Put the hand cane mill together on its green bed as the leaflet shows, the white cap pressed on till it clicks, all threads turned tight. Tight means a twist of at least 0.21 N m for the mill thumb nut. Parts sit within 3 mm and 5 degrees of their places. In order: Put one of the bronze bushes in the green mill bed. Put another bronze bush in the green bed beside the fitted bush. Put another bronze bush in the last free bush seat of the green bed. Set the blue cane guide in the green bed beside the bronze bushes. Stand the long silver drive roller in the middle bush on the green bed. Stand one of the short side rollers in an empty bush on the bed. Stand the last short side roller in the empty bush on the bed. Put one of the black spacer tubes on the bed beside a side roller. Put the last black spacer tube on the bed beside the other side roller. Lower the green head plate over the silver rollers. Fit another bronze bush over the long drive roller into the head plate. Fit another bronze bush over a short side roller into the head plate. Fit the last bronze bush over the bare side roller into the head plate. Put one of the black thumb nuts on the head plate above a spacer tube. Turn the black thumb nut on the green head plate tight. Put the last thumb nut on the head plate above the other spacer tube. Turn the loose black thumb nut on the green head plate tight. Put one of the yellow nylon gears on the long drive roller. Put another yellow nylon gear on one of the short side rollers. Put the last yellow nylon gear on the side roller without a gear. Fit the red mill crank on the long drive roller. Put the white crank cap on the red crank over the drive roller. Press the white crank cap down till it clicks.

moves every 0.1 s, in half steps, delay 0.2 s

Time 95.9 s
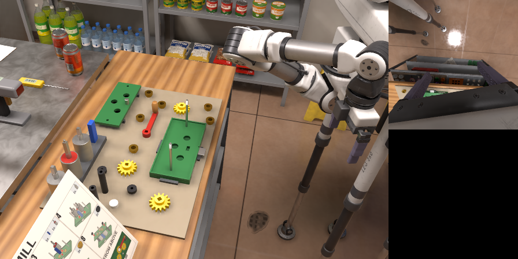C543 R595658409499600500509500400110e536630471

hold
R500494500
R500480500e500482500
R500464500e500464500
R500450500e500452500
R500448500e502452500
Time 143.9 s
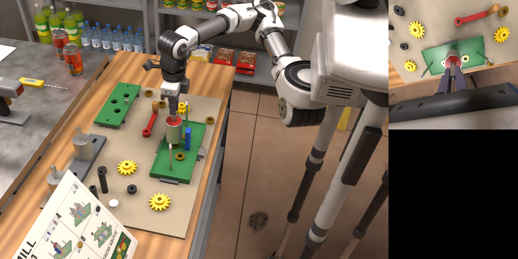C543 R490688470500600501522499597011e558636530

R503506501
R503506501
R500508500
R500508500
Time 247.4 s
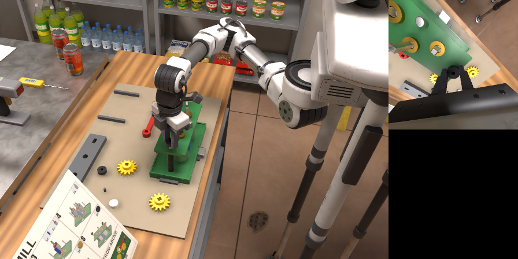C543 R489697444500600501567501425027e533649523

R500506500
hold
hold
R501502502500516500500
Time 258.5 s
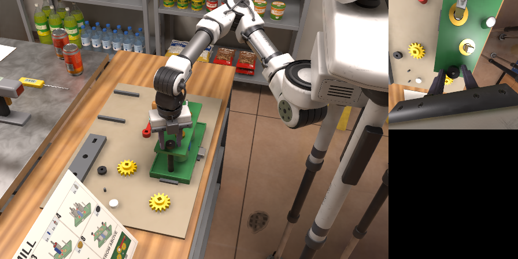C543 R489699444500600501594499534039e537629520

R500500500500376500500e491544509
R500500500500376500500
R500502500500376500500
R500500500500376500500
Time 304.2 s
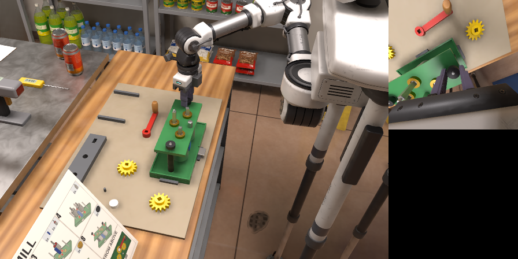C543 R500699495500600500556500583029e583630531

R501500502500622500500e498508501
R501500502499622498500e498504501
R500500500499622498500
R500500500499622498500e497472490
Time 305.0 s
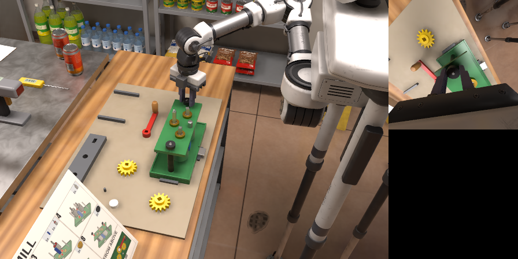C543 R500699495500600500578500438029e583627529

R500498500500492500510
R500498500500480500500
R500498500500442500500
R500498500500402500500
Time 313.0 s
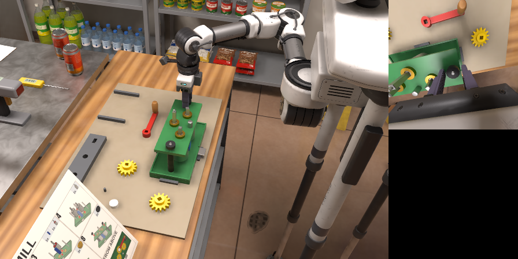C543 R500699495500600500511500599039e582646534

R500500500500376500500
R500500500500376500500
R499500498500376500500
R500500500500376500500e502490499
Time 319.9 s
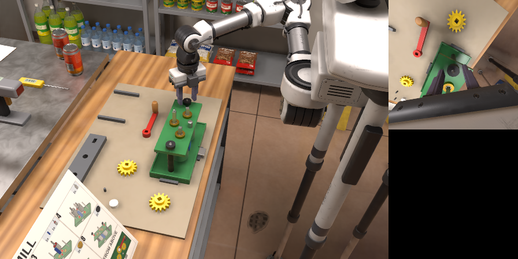C543 R500697495500600500588500547042e583629530

R455484456500472500500e430524509
R433506435500460500500e402512501
R421518421500452500500e381512491
R416526415500448500500e373518484
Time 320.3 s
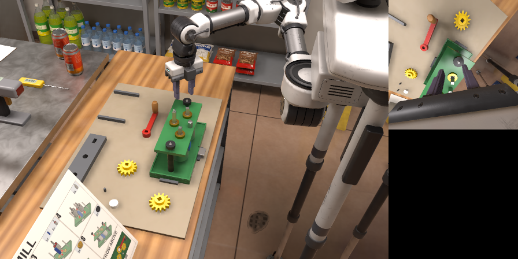C543 R496689491500600500583500555042e577631531

R416530415500446500500
R417534417500446500500
R417538417501448502500
R418544419501450502500
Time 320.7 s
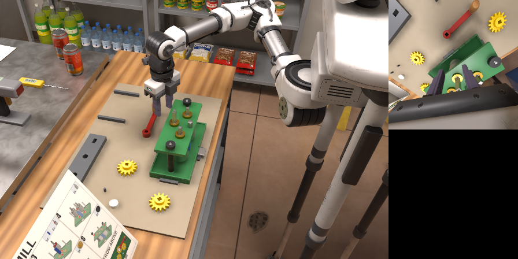C543 R480694474501600500559499581042e552634528

R421550421499452503500
R427554427498454501500
R436558436498460501500
R454558454501470502500
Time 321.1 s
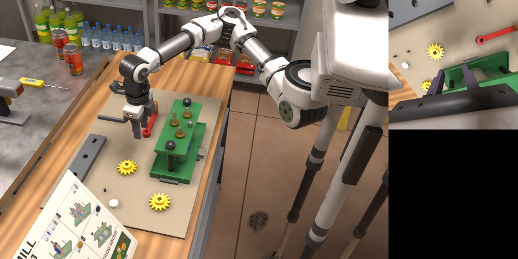C543 R463702458501600501527499596042e530640519

R470556473501482502500
R487542489
R496530497
R500514500
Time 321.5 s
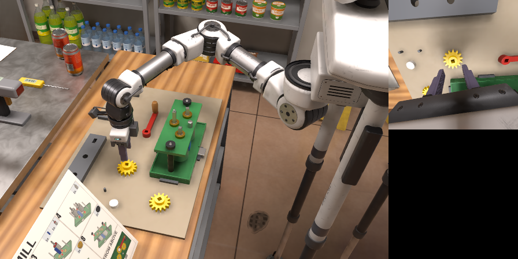C543 R453714447501600501505499600042e517647511

hold
hold
R502516504
R501530506
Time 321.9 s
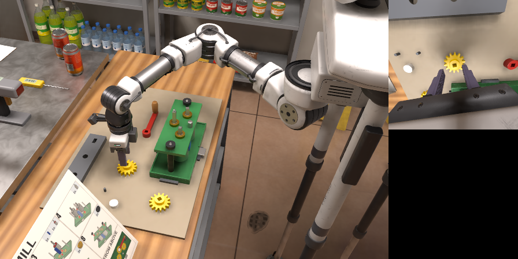C543 R453718447501600501504499600042e516649510

R500540504
R499538503
R500532500
R500522500498500501500
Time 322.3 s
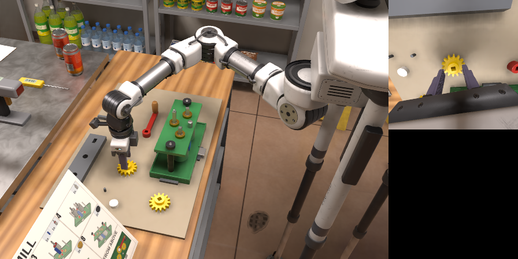C543 R453723448501600500504499600042e516651511

R500510500
hold
hold
hold
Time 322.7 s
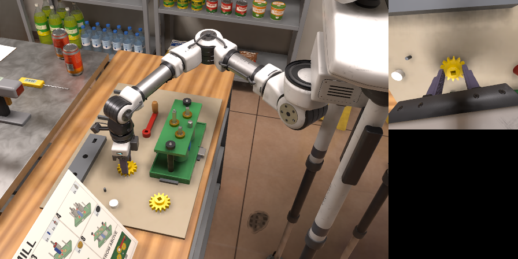C543 R453727448500600500504500600042e516654511

R500500500500500500460
R500500500500500500460
R500500500500500500460
hold
R500500500500500500465
hold
R500490500
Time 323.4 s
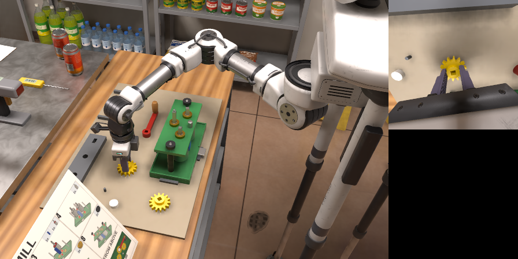C543 R453727448500600500504500600029e516654511

R500474500
R507450505
R522424511500502500500e525468519
R538404521500504500500
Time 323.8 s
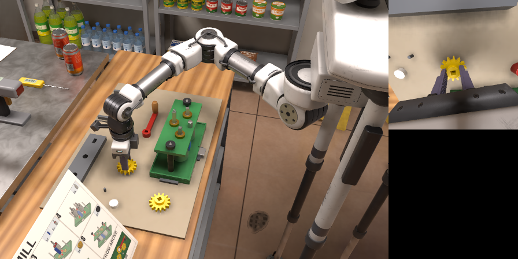C543 R453724448500600500504500600029e517653511

R549396529500506500500
R557398536499506498500
R562402538499506498500
R568404540501506497500
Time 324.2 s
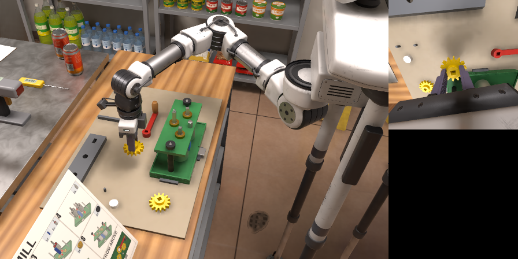C543 R461705453499600500507500600029e524644516

R573408541502508499500
R574412543500508500500
R574420543499508498500
R568434541499506498500
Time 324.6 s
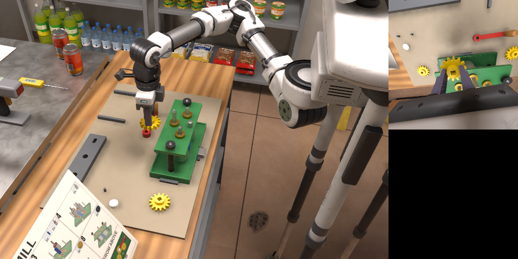C543 R474686461499600500512500599029e538634522

R561452536499506498500
R549480529499506498500
R532512519
R516530510
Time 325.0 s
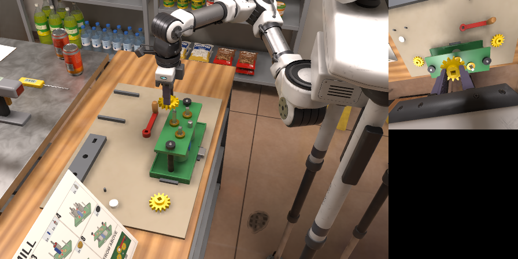C543 R488674469500600500516500599029e555628527

R506530504
R500520500
hold
hold
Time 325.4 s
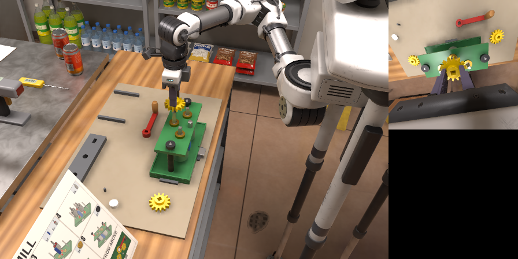C543 R491679471500600500517500599029e560631529

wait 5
R500502500
R498506501500502500500
R497510499
R497512499
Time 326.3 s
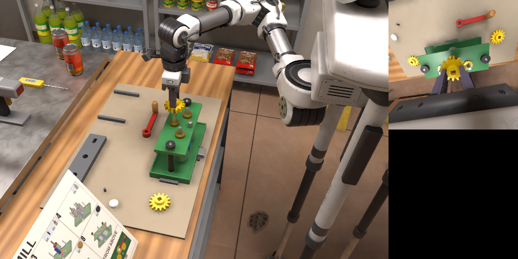C543 R491680471500600500517500598029e560631529

R500512500e497512504
R500512500
R500512500
R500512500
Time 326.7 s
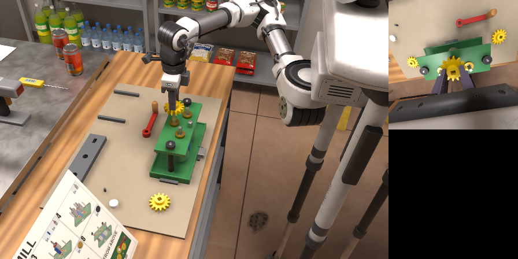C543 R490682471500600500518500598029e559632529

R500512500
R500510500
R500510500
R500512500
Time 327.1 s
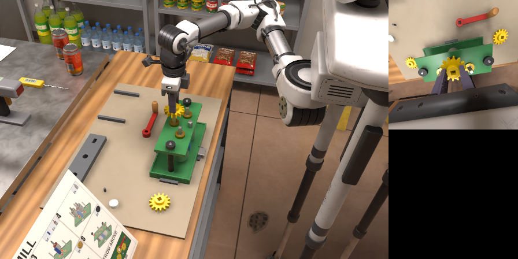C543 R490685471500600500518500598029e559634530

R500512500
R500512500
R502512499
R502512499
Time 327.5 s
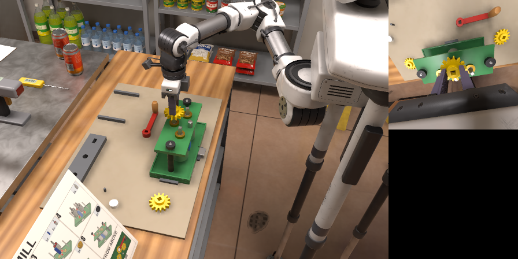C543 R490687471500600500518500598029e559635530

R500510500
R500510500
R500512500
R500512500
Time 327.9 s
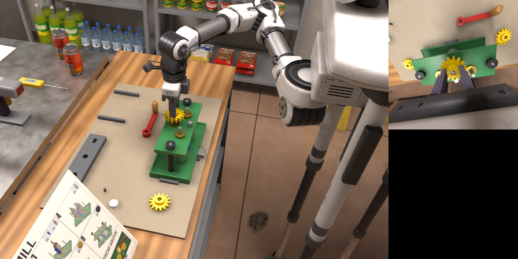C543 R490689470500600500518500598029e559636530

R500512500
R500512500
R500512500
R500510500
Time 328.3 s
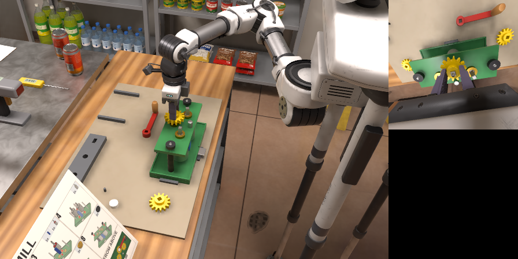C543 R490692470500600500518500598029e559637530

R500510500
R500512500
R500510500
hold
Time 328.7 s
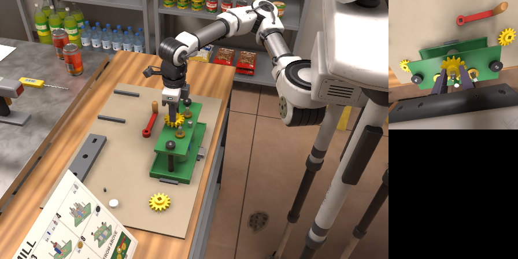C543 R490694471500600500518500598029e558638531

hold
R500502500500500500513
hold
hold
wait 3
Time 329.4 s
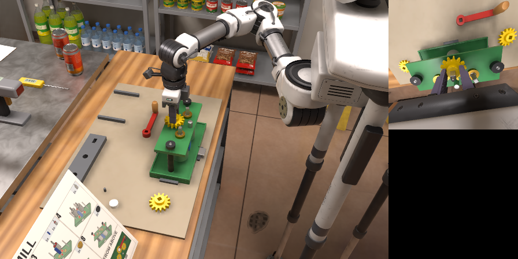C543 R490695471500600500518500598029e558638531

R500496500
R500482500
R500464500
R500444496
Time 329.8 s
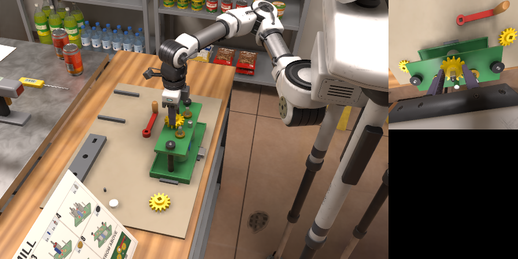C543 R490695470500600500518500598042e558638531

R498432487500496500500
R491444457500484500500
R487470421500472500500
R481500393500464500500
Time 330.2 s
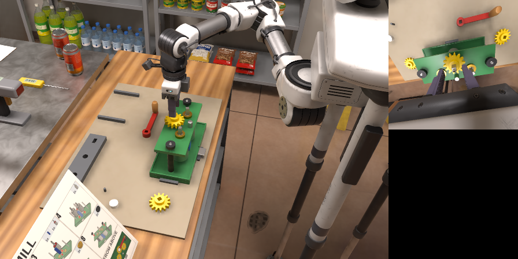C543 R490685469500600500517500598042e558634529

R481522379500460500500
R480540378500458500500e386512448
R481552379500458500500e387520441
R482564386500462500500e394526438
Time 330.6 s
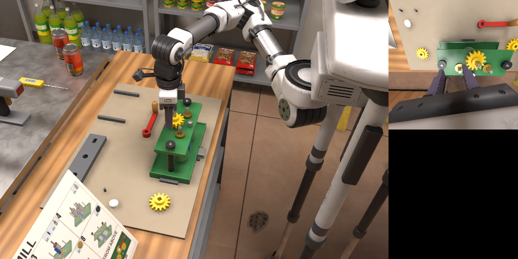C543 R487683450500600500494500600042e542630523

R482574395500464500500
R484584407498468501500
R487590421499474503500
R491586448499482503500
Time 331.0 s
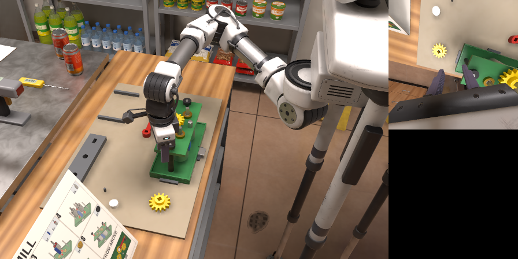C543 R484695427501600501467500595042e520635510

R494576471500490500500
R497556490
R500536496
R500518500
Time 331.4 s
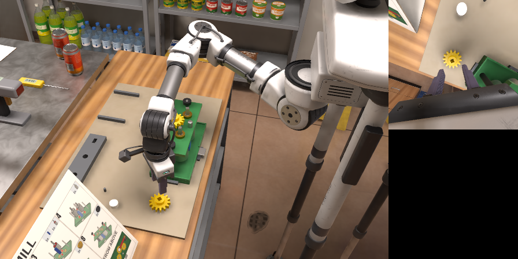C543 R482712415500600501454499589042e509643501

hold
hold
hold
R500514500
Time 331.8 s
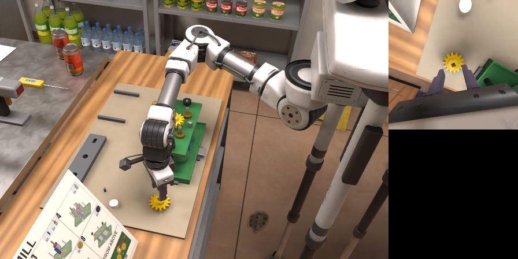C543 R482718415500600501454500589042e508645500

R500530500
R500542500
R500542500
R500534500
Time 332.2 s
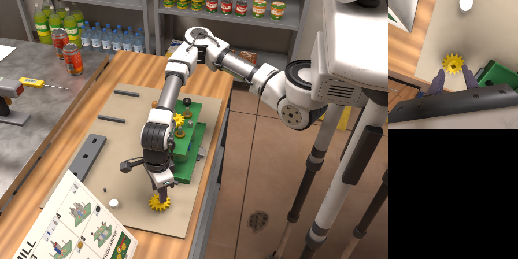C543 R482721415500600501454500589042e508647500

R500522500
hold
hold
hold
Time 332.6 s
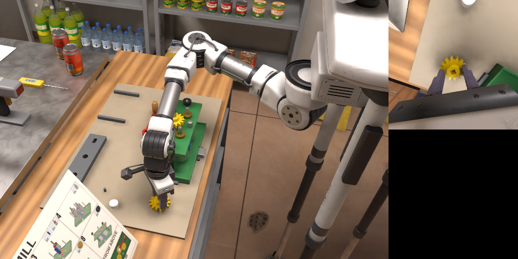C543 R482727415501600501454500589042e507650500

R500500500498498501460
R500500500500498500460
R500500500500500500460
hold
R500500500500500500462
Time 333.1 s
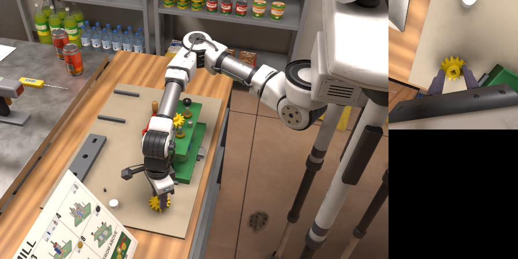C543 R482728415500600500454500589042e507650500

hold
R500492500
R500476500
R499448503500502500500
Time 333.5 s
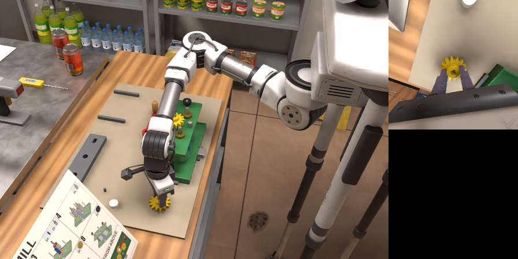C543 R482727415500600500454500589029e507650500

R501422506500504500500
R506400515500508500500e523454515
R509390527500514500500e533454526
R515390542500522500500e547450534
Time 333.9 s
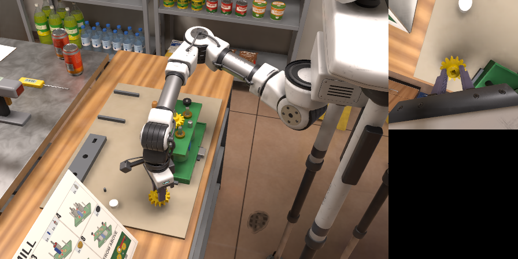C543 R481718415500600500455500589029e508645501

R518396556500530500500
R524410569499538498500
R529420582501544497500
R532434594501550497500
